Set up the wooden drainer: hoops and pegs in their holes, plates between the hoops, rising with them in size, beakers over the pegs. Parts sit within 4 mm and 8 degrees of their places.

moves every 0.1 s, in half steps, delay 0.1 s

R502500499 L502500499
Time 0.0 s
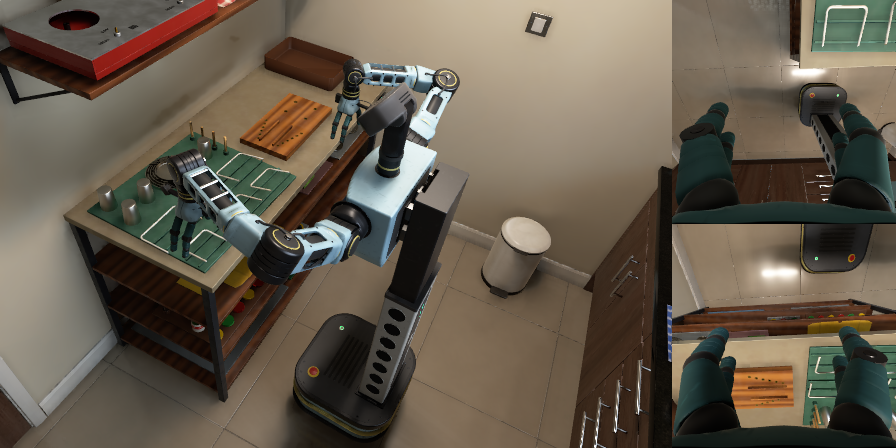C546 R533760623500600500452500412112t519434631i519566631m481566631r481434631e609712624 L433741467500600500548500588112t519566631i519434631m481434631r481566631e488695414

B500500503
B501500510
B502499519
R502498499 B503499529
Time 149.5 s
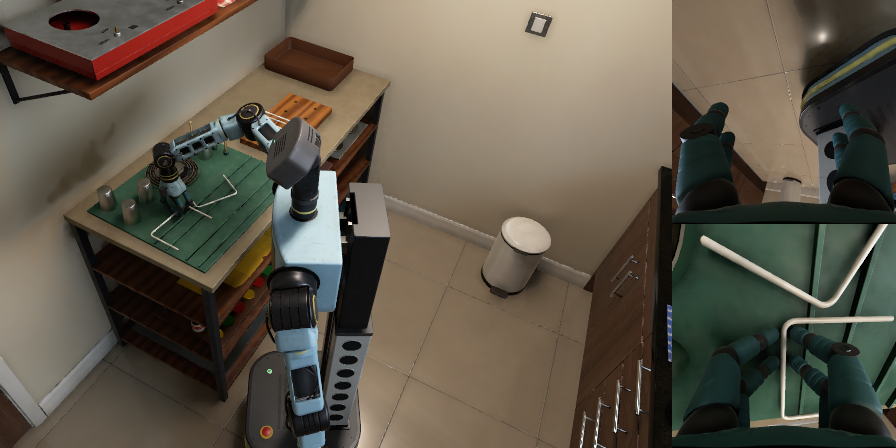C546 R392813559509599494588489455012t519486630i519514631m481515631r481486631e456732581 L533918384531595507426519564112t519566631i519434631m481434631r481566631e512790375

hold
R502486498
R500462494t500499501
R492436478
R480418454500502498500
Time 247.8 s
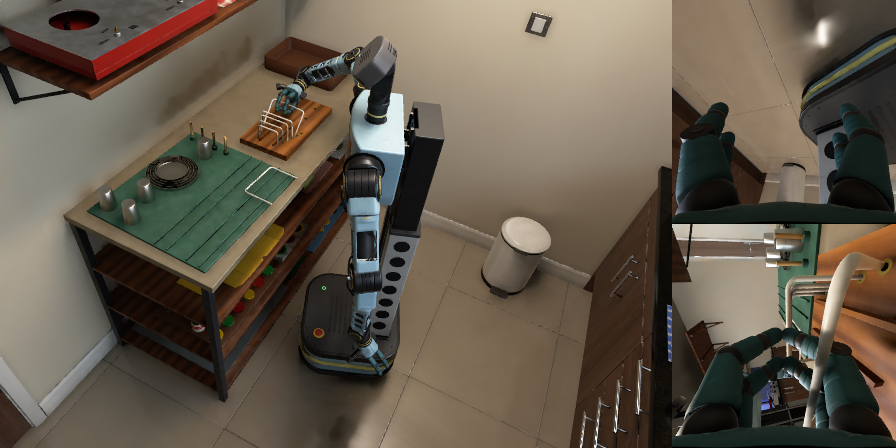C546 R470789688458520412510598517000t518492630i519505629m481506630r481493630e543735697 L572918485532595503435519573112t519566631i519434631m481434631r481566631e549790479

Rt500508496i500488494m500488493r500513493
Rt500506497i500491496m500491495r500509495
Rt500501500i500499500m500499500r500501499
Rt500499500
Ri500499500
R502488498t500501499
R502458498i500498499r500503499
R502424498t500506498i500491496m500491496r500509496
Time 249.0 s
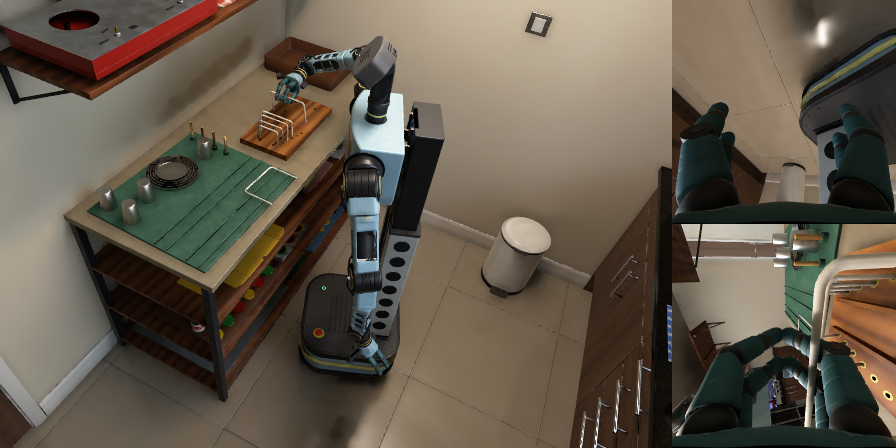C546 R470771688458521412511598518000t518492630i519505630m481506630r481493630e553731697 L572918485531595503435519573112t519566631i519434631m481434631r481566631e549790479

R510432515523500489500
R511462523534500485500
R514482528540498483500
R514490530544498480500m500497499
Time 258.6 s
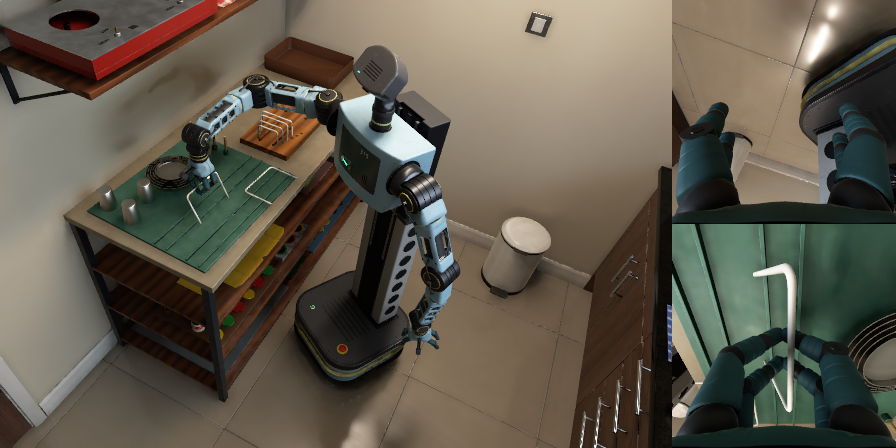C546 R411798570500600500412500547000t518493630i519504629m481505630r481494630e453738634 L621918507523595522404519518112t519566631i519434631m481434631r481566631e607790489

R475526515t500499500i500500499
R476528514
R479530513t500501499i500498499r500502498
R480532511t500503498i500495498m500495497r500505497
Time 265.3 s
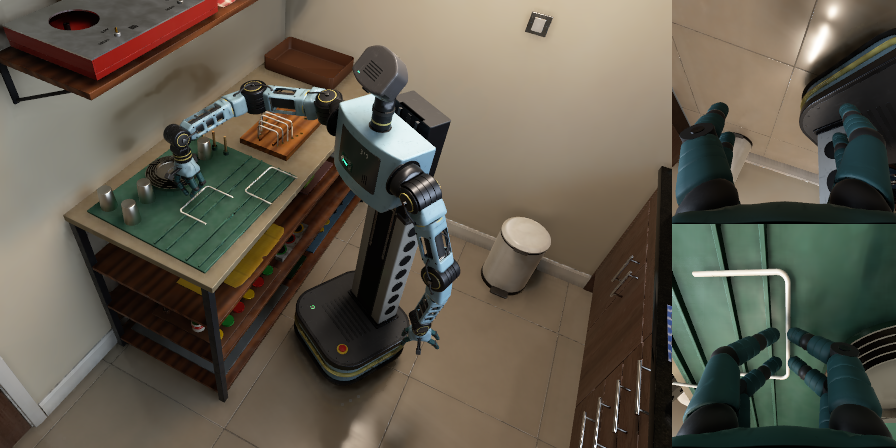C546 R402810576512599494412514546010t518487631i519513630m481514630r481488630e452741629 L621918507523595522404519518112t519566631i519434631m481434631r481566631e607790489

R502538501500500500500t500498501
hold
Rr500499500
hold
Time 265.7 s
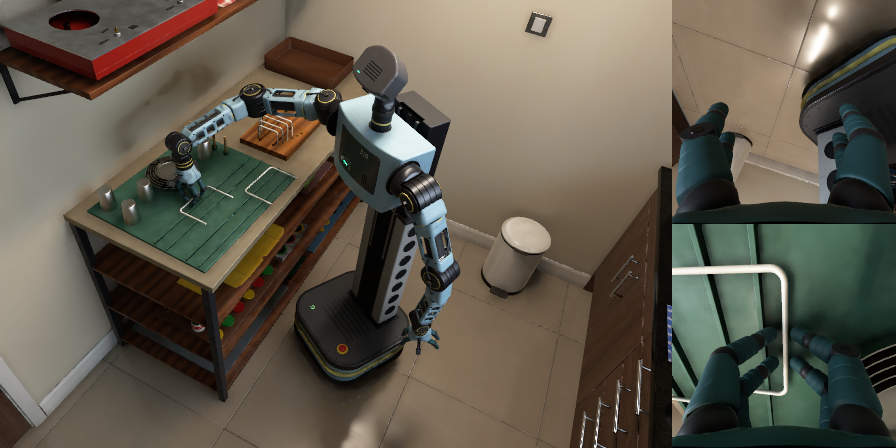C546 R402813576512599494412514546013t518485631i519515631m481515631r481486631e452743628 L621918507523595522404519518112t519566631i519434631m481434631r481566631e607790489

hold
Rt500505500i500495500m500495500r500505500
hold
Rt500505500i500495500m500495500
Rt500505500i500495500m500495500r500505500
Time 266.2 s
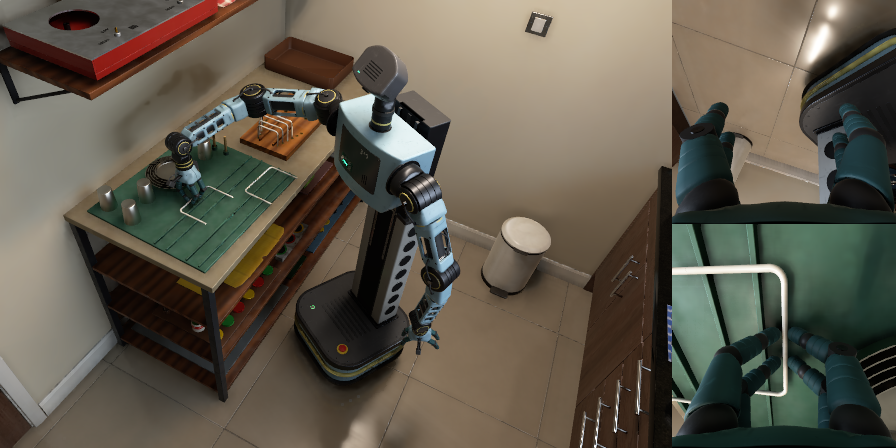C546 R402813576512599494412514546004t518490631i519510631m481510631r481490631e452743628 L621918507523595522404519518112t519566631i519434631m481434631r481566631e607790489

Rt500501500i500495500m500499500r500505500
Rt500502499i500496499m500496499r500503499
Rt500507497i500490495m500489495r500509495
Rt500511494i500484491m500483491r500515491
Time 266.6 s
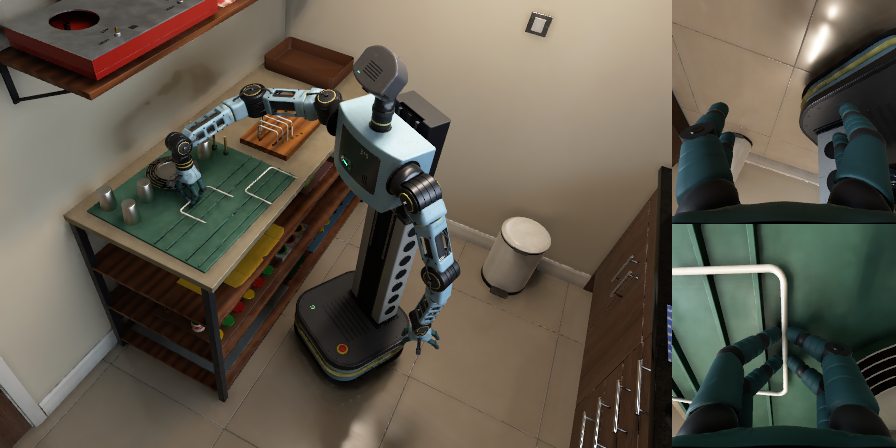C546 R402813576512599494412514546001t518491631i519509631m481509631r481492631e452743628 L621918507523595522404519518112t519566631i519434631m481434631r481566631e607790489

Rt500512494i500483491m500482491r500517491
Rr500516492
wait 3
R503496499
R503492499
R502486501
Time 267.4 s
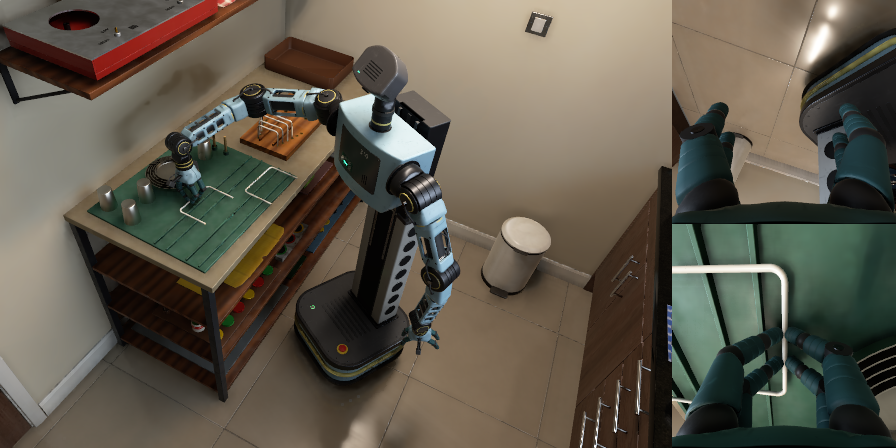C546 R402813576512599494412514546000t518492630i519508631m481509631r481492630e452743628 L621918507523595522404519518112t519566631i519434631m481434631r481566631e607790489

R502480501
R502472501
R502466501
R503466499
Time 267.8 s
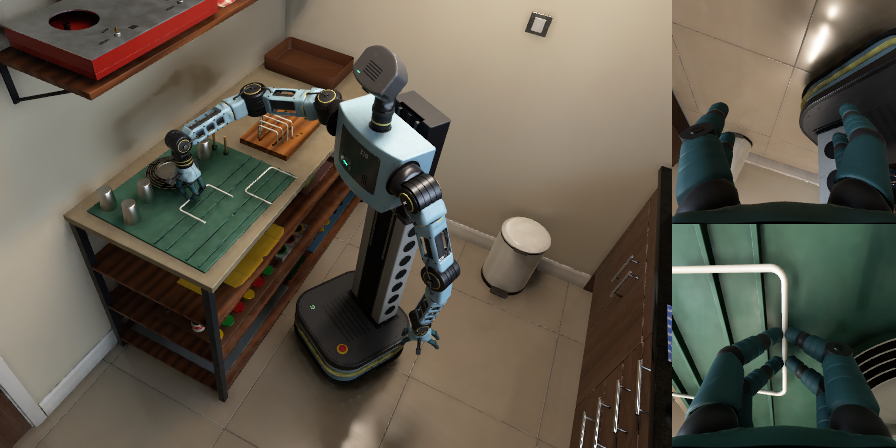C546 R402809576512599494412514546000t518492630i519508631m481508631r481492630e452741629 L621918507523595522404519518112t519566631i519434631m481434631r481566631e607790489

R503472499
R503482499
R502490501
R502494501
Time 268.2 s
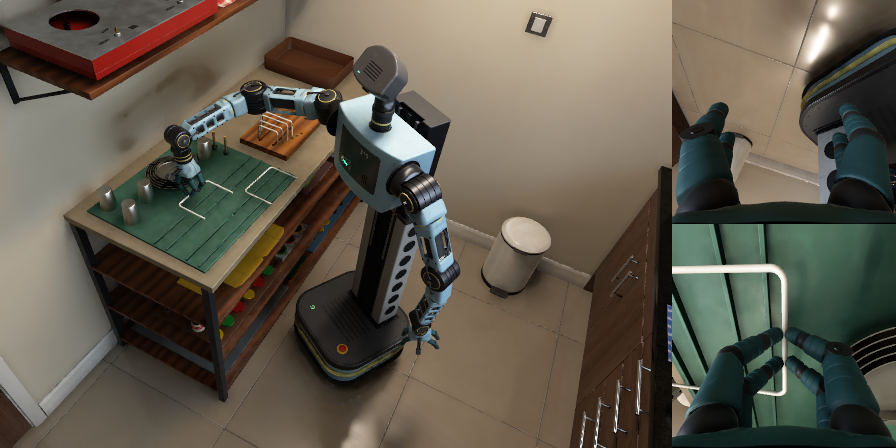C546 R402806576512599494412514546000t518492630i519508631m481508631r481492630e452740629 L621918507523595522404519518112t519566631i519434631m481434631r481566631e607790489

hold
hold
hold
R502470501
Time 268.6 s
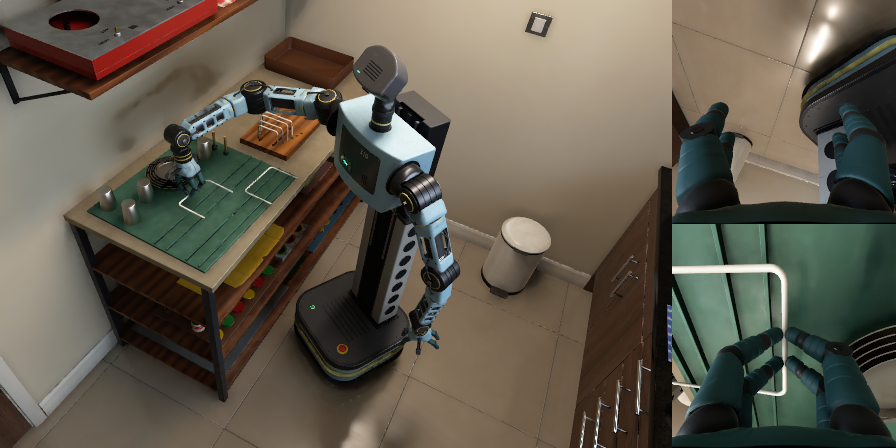C546 R402805576512599494412514546000t518492630i519508631m481508631r481492630e452740630 L621918507523595522404519518112t519566631i519434631m481434631r481566631e607790489

R502440501
R502408501
R503390499
R503378499
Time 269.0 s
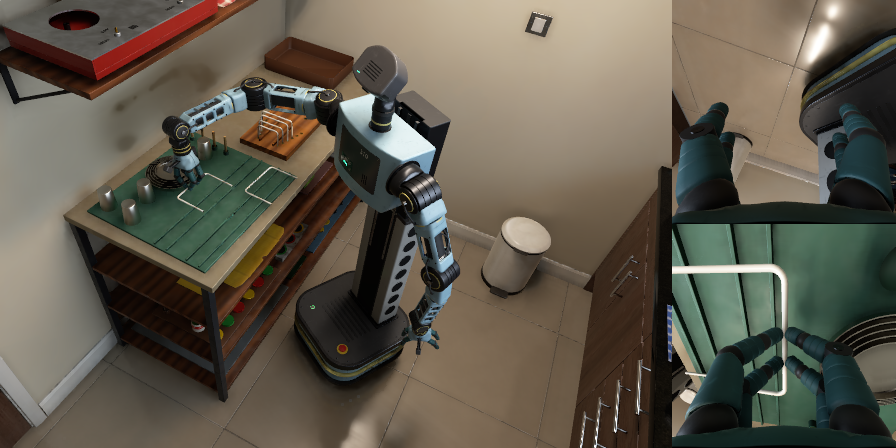C546 R402791576512599494412513546000t518492630i519508631m481508631r481492630e452737631 L621918507523595522404519518112t519566631i519434631m481434631r481566631e607790489

R503378499
R502394501
R502418501
R502450501
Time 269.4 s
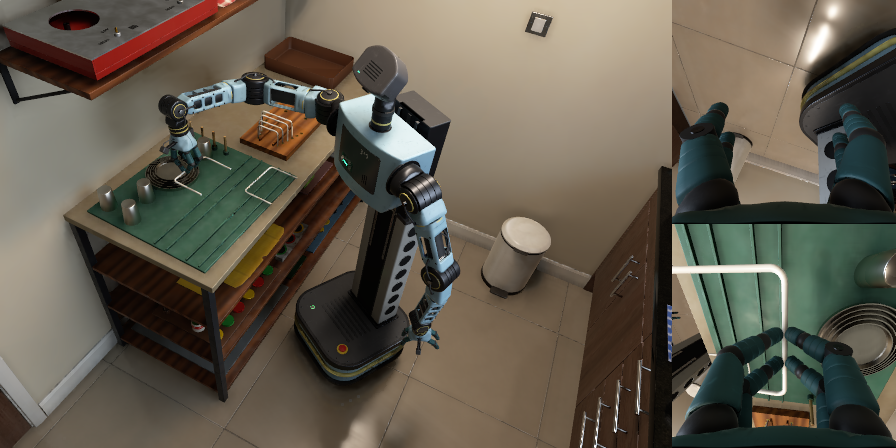C546 R402775576512599494412514546000t518492630i519508631m481508631r481492630e451731630 L621918507523595522404519518112t519566631i519434631m481434631r481566631e607790489

hold
hold
hold
hold
R504498500
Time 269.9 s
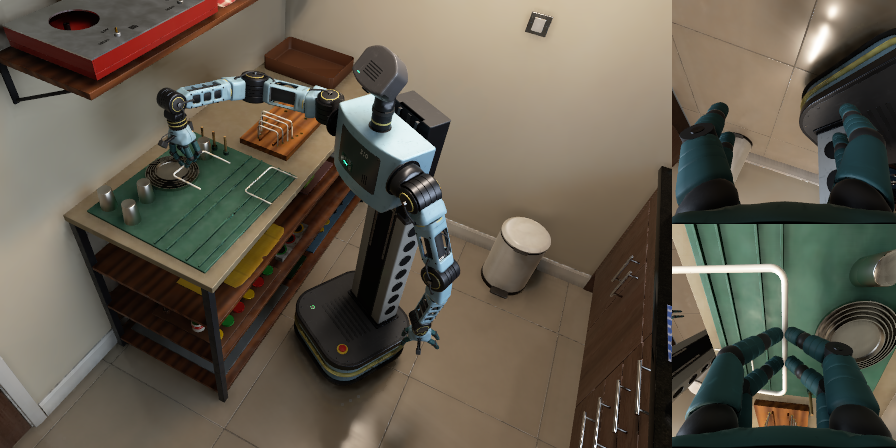C546 R402773576512599494412514546000t518492630i519508631m481508631r481492630e451731630 L621918507523595522404519518112t519566631i519434631m481434631r481566631e607790489

B497498500
B491496500
B484493500
B477489500
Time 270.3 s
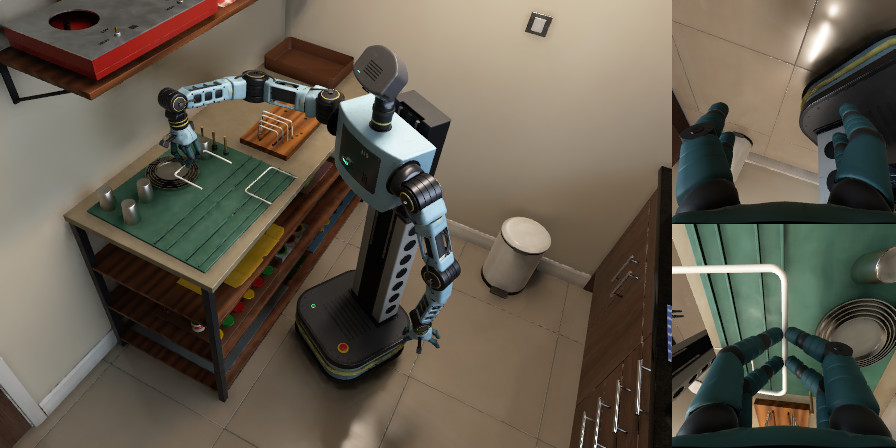C546 R404773579512599494412514546000t518492630i519508631m481508631r481492630e453731634 L623918510523595522404519518112t519566631i519434631m481434631r481566631e609790492

B471486500
Rt500510495i500483490 B466484500
B460481500
B455479501
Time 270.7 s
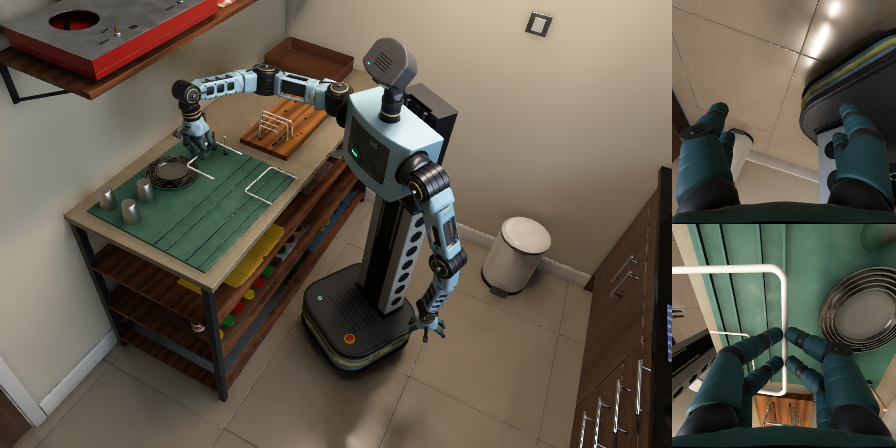C546 R414773595512599494412514546000t518492630i519508630m481508631r481492630e462731648 L633918527523595522404519518112t519566631i519434631m481434631r481566631e618790506

B451477501
B447475500
B443473500
B440472501
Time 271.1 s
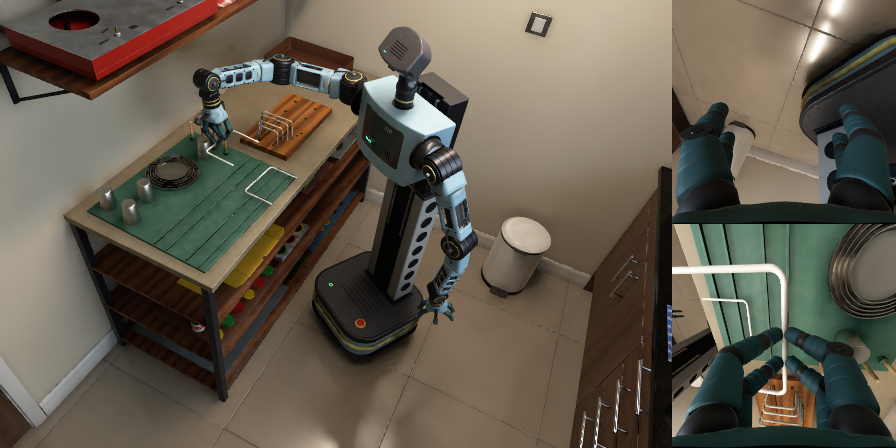C546 R428773618512599494412514546000t518492630i519508630m481508631r481492630e475731669 L647918550523595522404519518112t519566631i519434631m481434631r481566631e631790528

B438471501
B437470500
B436469500
Rt500510496i500484492m500483491 B435469500
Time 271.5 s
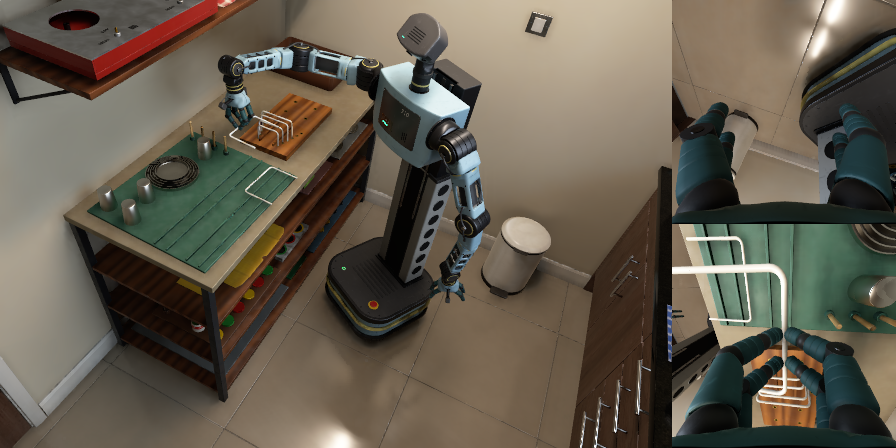C546 R443773644512599494412514545000t518492630i519508630m481508631r481492630e491731695 L663918576523595522404519518112t519566631i519434631m481434631r481566631e647790554

B435470501
R502498501 B437470501
B439471500
B441472500
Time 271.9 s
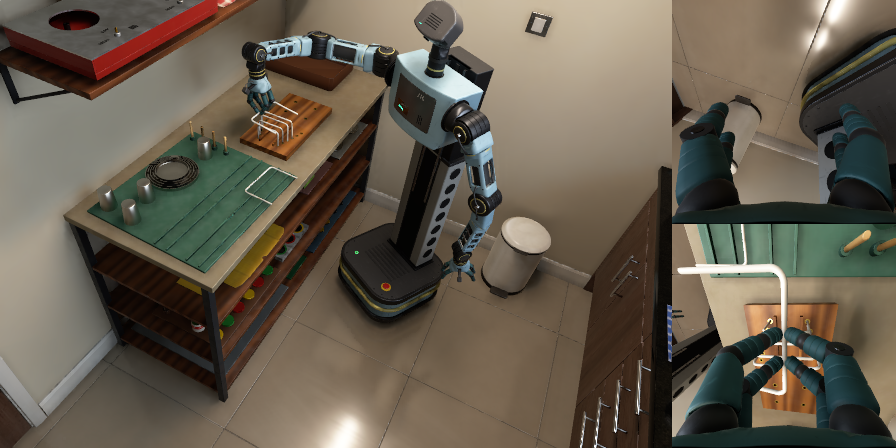C546 R457772667512599494412514545000t518491631i519508630m481508630r481492631e506731721 L677918599523595522403519518112t519566631i519434631m481434631r481566631e663790580

B444474500
B448476501
B452478500
B457479500
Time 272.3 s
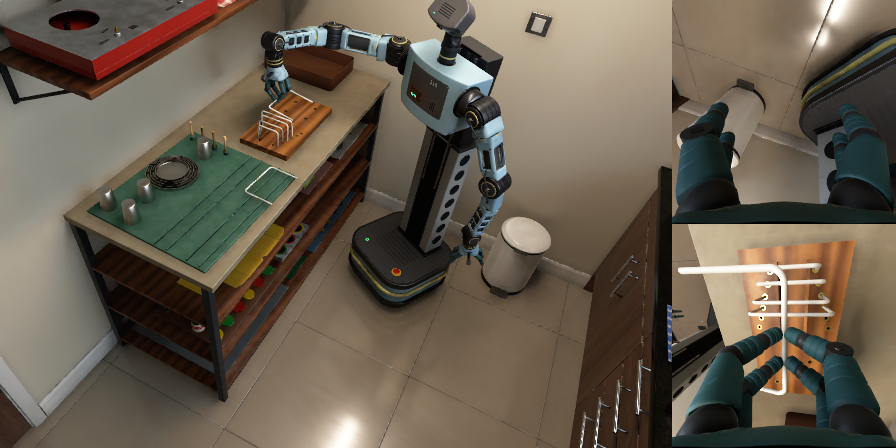C546 R472772691512599494412514545000t518491631i519508630m481508630r481492631e520731743 L692918624523595522403519518112t519566631i519434631m481434631r481566631e676790602

B462482500
B468485501
B474487500
B480490500
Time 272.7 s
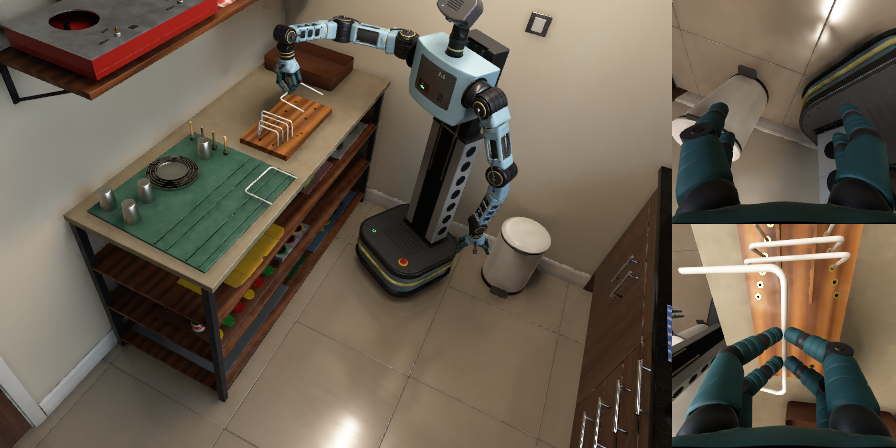C546 R480772704512599494412514545000t518491631i519508630m481508630r481492631e528731757 L699918636523595522403519517112t519566631i519434631m481434631r481566631e685790616

B486494500
B493497500
hold
hold
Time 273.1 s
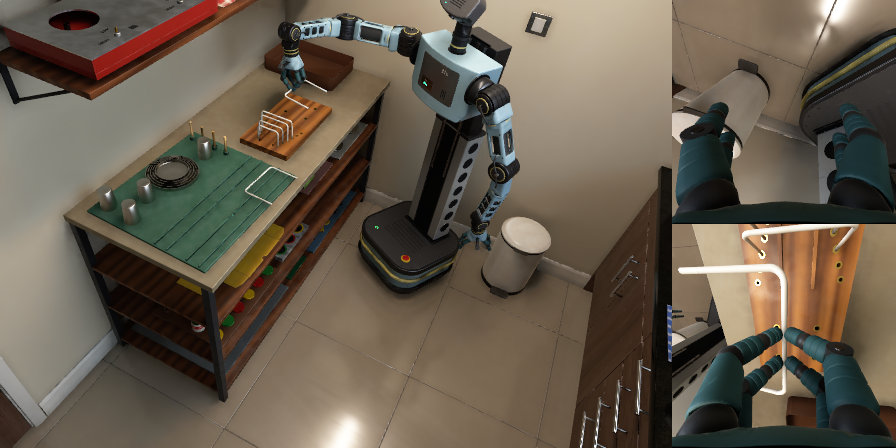C546 R481773706512599494412514545000t518491631i519508630m481508630r481492631e530731760 L701918639523595522403519517112t519566631i519434631m481434631r481566631e687790620

hold
hold
hold
R503498499498494508500
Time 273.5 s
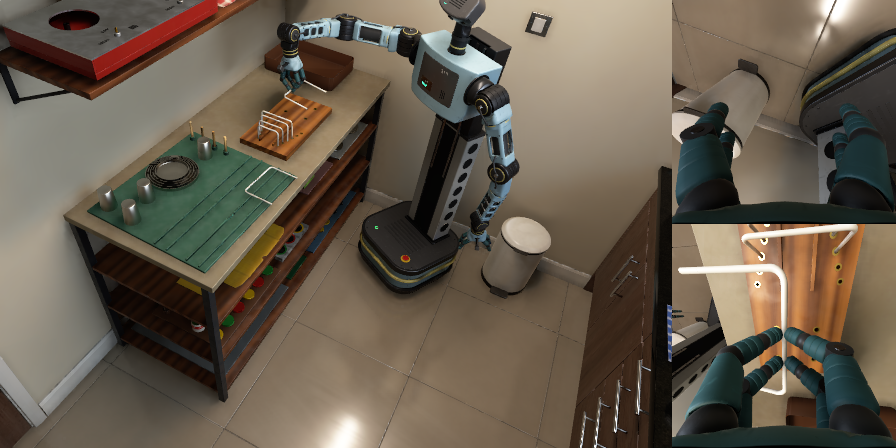C546 R481773706512599494412514545000t518491631i519508630m481508630r481492631e530731760 L701918639523595522403519517112t519566631i519434631m481434631r481566631e687790620

R501498494497488517500
R501498491494480526500
R502498489492476533500
R502498489492472537500
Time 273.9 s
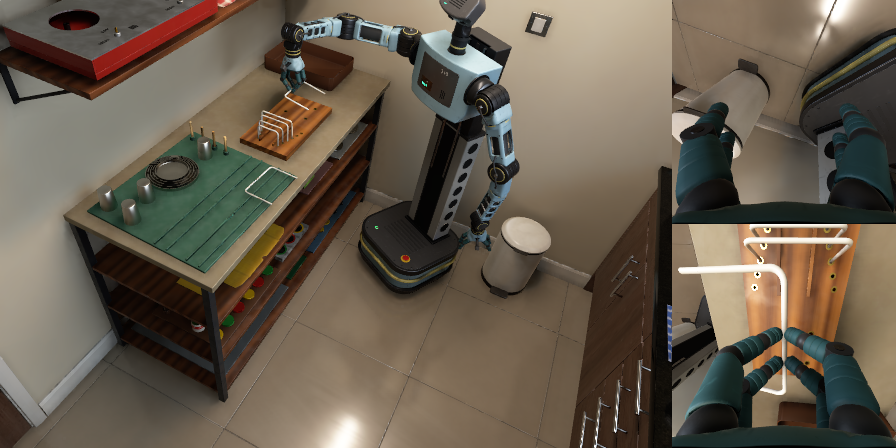C546 R480773705500600492407503537000t518491631i519508630m481508630r481492631e532731764 L701918639523595522403519517112t519566631i519434631m481434631r481566631e687790620

R502498489492472537500
R502500489492470537500
R502500489492470537500t500511495i500485493m500484492r500517491
R502500489491470539500
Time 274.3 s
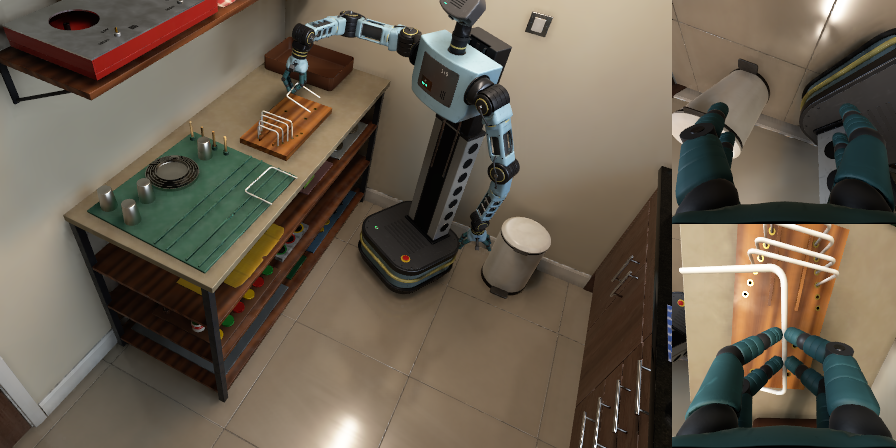C546 R480773702478597486404481519000t518491631i519508630m481508630r481492631e535731771 L701918639523595522403519518112t519566631i519434631m481434631r481566631e687790620

R502498489491470539500
R502498489491470539500
R502498489491470539500
R502500489491470539500
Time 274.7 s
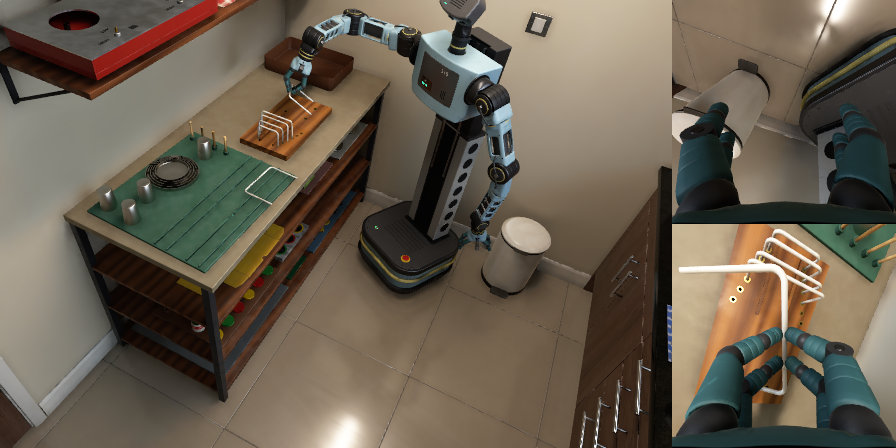C546 R479773700460589476408460504000t518492631i519508630m481508630r481492631e539732778 L701918639523595522403519517112t519566631i519434631m481434631r481566631e687790620

R502500489491470539500
R501500491491470539500
R501500491492470537500
R500502493490470536500
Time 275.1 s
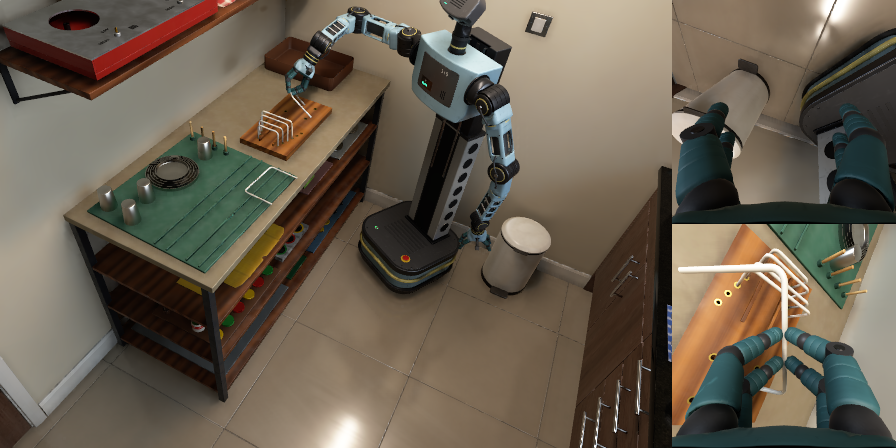C546 R478773698447577465420441491000t518492631i519508630m481508630r481492631e544731784 L701918639523595522403519517112t519566631i519434631m481434631r481566631e687790620

R499502495489470535500
R498502496486468536500
R498500496484468535500
R498502496485468533500
